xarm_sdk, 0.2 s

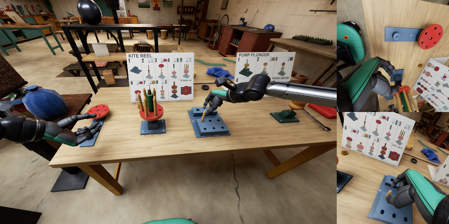R 550 -225 901, 2 33 -94, 100 -8 0, 15, tips 15 26 124, 16 68 126, 6 43 75, -10 40 66, -22 39 59. L 479 239 932, 67 -73 -14, 9 -10 99, 32, tips 16 -24 124, 24 -70 126, 6 -71 125, -10 -40 66, -22 -39 59. Base. Head -5 32. Camera 170 -8 1248, 73 -7 -68, -9 -100 2
right.set_servo_cartesian([550.0, -225.3, 900.6, -179.9, -19.2, 85.5])
right.set_gripper_position(130)
right.move_thumb(15.2, 25.7, 124.5)
right.move_index(15.5, 67.5, 125.6)
right.move_middle(6.0, 43.3, 74.5)
right.move_ring(-10.1, 40.4, 66.0)
right.move_little(-21.7, 39.2, 59.5)
left.set_servo_cartesian([478.5, 238.8, 932.5, 97.8, -0.2, 42.9])
left.set_gripper_position(280)
left.move_thumb(15.5, -23.7, 123.8)
left.move_index(24.0, -70.0, 125.6)
left.move_middle(6.2, -70.6, 124.9)
left.move_ring(-10.0, -40.4, 65.7)
left.move_little(-21.7, -38.8, 59.3)
base.move(0.0, 0.0, 0.0)
head.move(-5.0, 32.1)

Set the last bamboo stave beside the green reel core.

right.set_servo_cartesian([550.2, -225.3, 883.3, -180.0, -19.2, 85.4])
right.set_gripper_position(132)
right.move_thumb(15.3, 25.5, 124.5)
right.move_index(15.4, 67.6, 125.5)
right.move_middle(5.8, 43.4, 73.8)
right.move_ring(-10.2, 40.4, 66.1)
right.move_little(-21.5, 39.2, 59.5)
left.set_servo_cartesian([478.1, 238.5, 932.5, 97.8, -0.2, 42.9])
left.move_thumb(15.7, -24.1, 123.8)
left.move_index(23.9, -69.8, 125.6)
left.move_middle(6.2, -69.8, 124.8)
left.move_ring(-10.0, -39.7, 65.2)
left.move_little(-21.5, -38.8, 59.1)
base.move(0.0, -0.1, 0.0)
head.move(-4.8, 32.0)
